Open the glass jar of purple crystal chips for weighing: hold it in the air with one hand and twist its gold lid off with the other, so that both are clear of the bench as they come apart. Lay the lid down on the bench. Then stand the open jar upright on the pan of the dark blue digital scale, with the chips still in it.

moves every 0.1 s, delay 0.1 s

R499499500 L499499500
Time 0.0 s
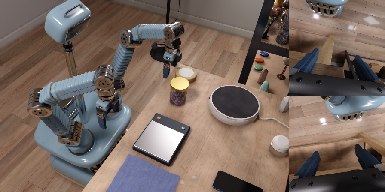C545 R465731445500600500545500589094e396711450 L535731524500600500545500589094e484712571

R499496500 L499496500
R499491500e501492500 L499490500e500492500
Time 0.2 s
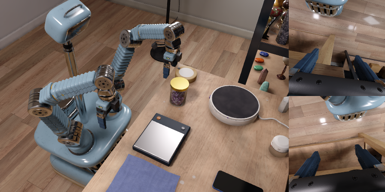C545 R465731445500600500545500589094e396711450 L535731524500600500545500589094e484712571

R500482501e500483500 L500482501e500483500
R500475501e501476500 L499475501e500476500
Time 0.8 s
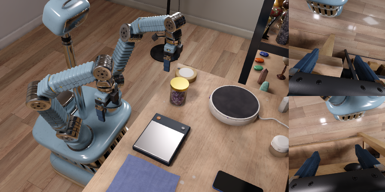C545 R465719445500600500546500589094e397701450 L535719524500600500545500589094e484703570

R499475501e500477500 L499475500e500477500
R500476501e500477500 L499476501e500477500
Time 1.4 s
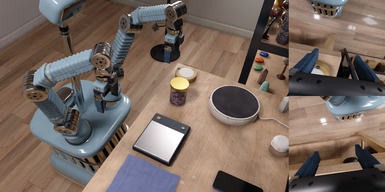C545 R465706445500600500545500589094e397688450 L535706524500600500545500589094e484689570

hold
L500499501
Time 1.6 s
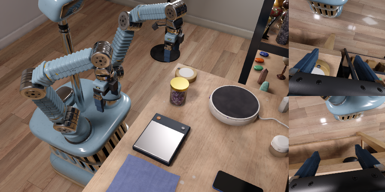C545 R465706445500600500545500589094e396685450 L535706524500600500545500589094e484686571

hold
hold
R502498501500504498500 L498498501499504500500
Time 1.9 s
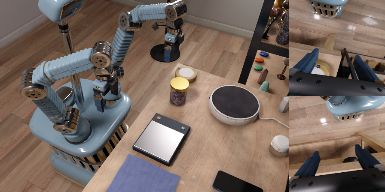C545 R465705445500600500545500589094e396685450 L535706524500600500545500589094e484687571

R505498502501508495500 L496498501499509499500
R511497503503516491500 L493498502499516499500
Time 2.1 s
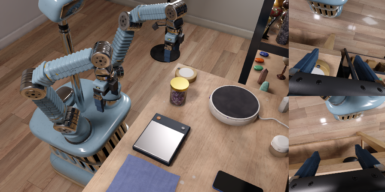C545 R466705445501600500547500588094e396685450 L535706524500600500547500588094e484687571

R517496504505523488500 L490498504499524499500
R523495505508529485500 L488498505498531499500
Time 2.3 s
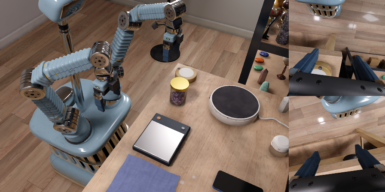C545 R468705446506600501554496584094e395686450 L534706524501600499555500584094e483686572

R525495507510533483500 L487499505498535498500
R527494507513535481500 L486498505498537497500
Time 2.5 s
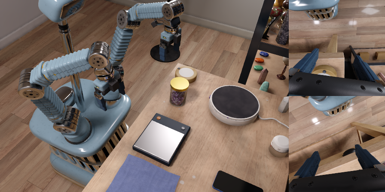C545 R472705447516599504568486572094e393686451 L531706525501600498571501571094e481686575

R527493507515535481500 L485498506498539497500
R527493506518533482500 L485498506498539497500
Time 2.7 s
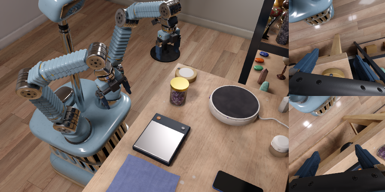C545 R477704448529596506581472552094e391686451 L529706526502600496586500551094e478686578

R527493507520533483500 L486498506499539497500
R527494506523531484500 L486498505499538497500
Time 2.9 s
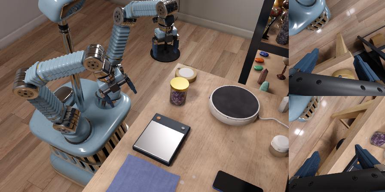C545 R483703449542590509586458529094e388686452 L526706527503600494596499527094e476685581

R528493506525530483500 L486498505499538496500
R528495505527529484500 L486498505499538496500
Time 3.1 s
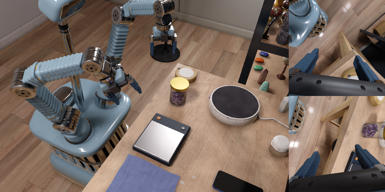C545 R488702450553584512584446504094e385687453 L524706528503600493600497501094e474685583

R528495505528527484500 L486498506499538495500
R529497505530525485500 L486498505499538495500
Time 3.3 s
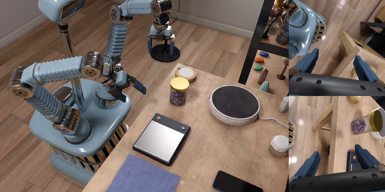C545 R494701451564575514576439478094e383687454 L521705529504600491597494476094e471685585

R530497504532524485500 L485498506500538495500
R530497504534522486500 L485498506500538495500
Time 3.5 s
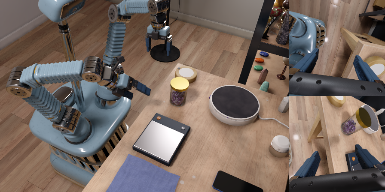C545 R500701452574565516564439454094e381687455 L519705530505599490587491452094e469685588

R529497503535519486500 L486499505500538495500
R529497504536517486500 L485498505500539494500
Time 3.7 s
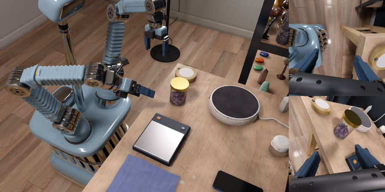C545 R506701453582555518550446432094e381687456 L516705531505599489572488432094e466686590

R528497503537515486500 L486498505500538494500
R525496504534512488500 L487498505500534494500
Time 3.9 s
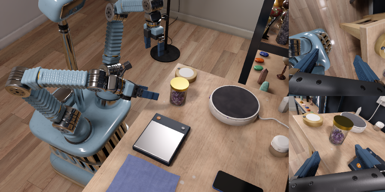C545 R511700453589542519537461416094e381688455 L513705532506599487552486416094e464686592

R522497503530509489500 L489498505500530495500
R515498502522506492500 L491498504500522496500
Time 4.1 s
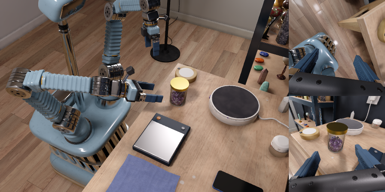C545 R517700454593530520527480406094e383688453 L511705533506599485530484406094e462687595

R510499501515503495500 L494498502500514497500
L496499501500507498500
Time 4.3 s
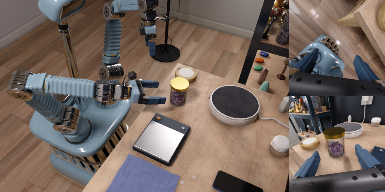C545 R520700454596521520522494403094e384688450 L509705534507599484513484402094e461687596

R501498500503500499500 L498499501
hold
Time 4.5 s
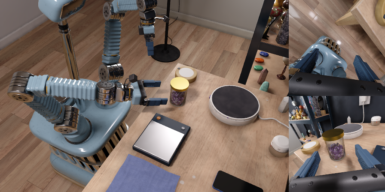C545 R521700454596518521521500402094e385688449 L508705534507598484507483402094e461687597

hold
R499498501
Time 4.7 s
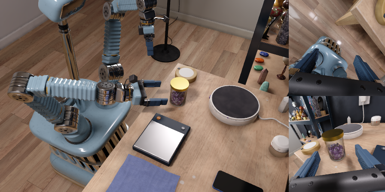C545 R521700454596518521521500402094e385688448 L508705534508598484507483402094e461687597

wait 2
L499497500
hold
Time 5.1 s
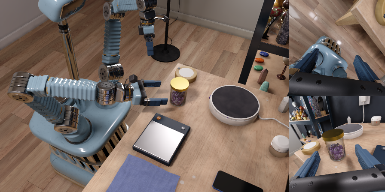C545 R521700454596518521521500402094e385688448 L508705534507598484507484402094e461687597

hold
L498499501
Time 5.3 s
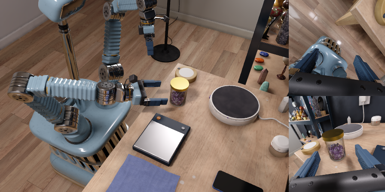C545 R521700454596518521521500402094e385688449 L508705534508598484507484402094e461687597

hold
hold
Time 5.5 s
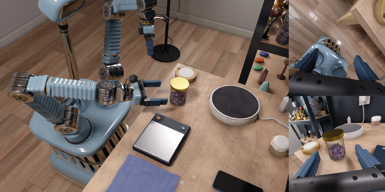C545 R521700454596518521521500402094e385688449 L508705534507598484507484402094e461687597

R504500502
R510503505
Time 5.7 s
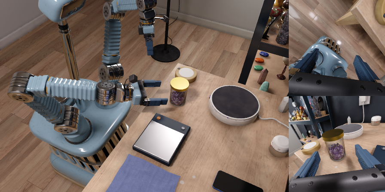C545 R521700454596518521521500402094e385688449 L508705534508598484507484402094e461687597

R521508508
R528511510
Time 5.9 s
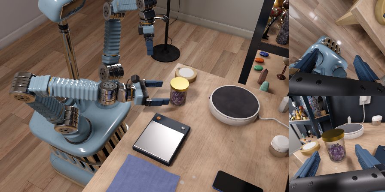C545 R524701455596518521521500402094e387688448 L508705534508598484507484402094e461687597

R532512511
R532511511
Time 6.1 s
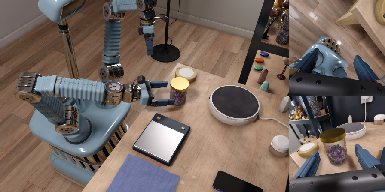C545 R530703457596518521521500402094e392687447 L508705534508598484507484402094e461687597

R528508509
R523505507
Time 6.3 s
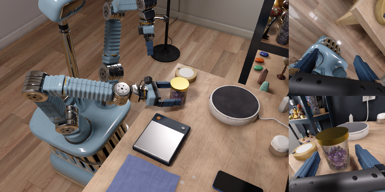C545 R537706459596518521521500402094e399686447 L508705534508598484507484402094e461687597

R516502505
R510500503
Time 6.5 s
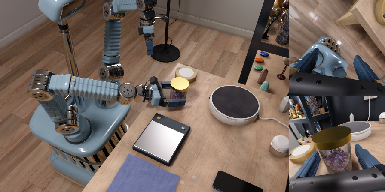C545 R541707460596518521521500402094e404685448 L508705534508598484507484402094e461687597

hold
hold
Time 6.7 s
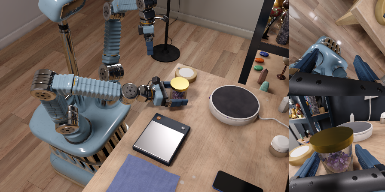C545 R543707461596518521521500402094e407685449 L508705534508598484507484402094e461687597

R499498500
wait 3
R499498500
R498497500
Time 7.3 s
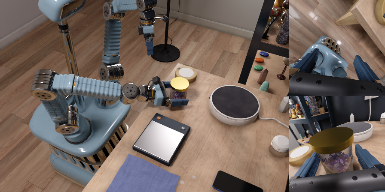C545 R543707461596518521521500402094e407685449 L508705534508598484507483402094e461687597

hold
hold
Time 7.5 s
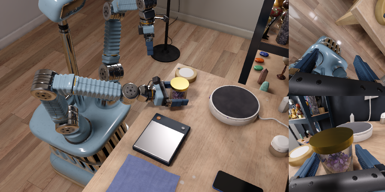C545 R543707461596518521521500402094e407685449 L508705534507598484507484402094e461687597

hold
R499498501500500499460
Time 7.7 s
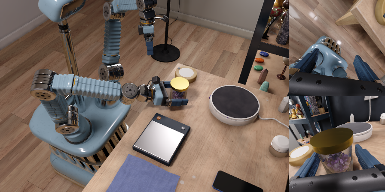C545 R543707461596518521521500402094e407685449 L508705534507598484507484402094e461687597

R499498501500500499460
R499498500500500500460
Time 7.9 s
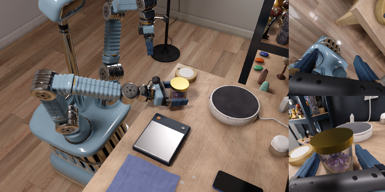C545 R543707461596517521521500402087e407685449 L508705534507598484507484402094e461687597

R499498500500500500460
R499498500500500500490
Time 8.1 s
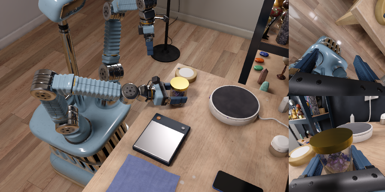C545 R543707461596517521521500402071e407685449 L508705534507598484507484402094e461687597

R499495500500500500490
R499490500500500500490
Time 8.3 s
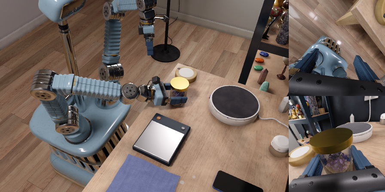C545 R543707461596517521521500402070e407685449 L508705534507598484507484402094e461687597

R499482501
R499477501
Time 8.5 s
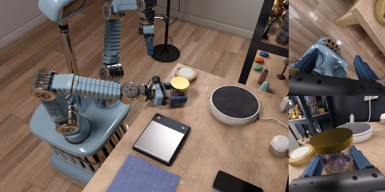C545 R543706461596517521521500402070e407685449 L508705534507598484507484402094e461687597

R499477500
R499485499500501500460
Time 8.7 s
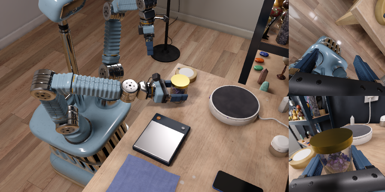C545 R543702461596517521521500402071e406685449 L508705534507598484507484402094e461687597

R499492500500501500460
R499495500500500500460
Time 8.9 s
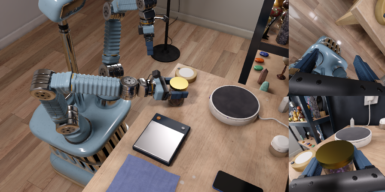C545 R543699461596517520521500402072e406685449 L508705534508598484507484402094e461687597

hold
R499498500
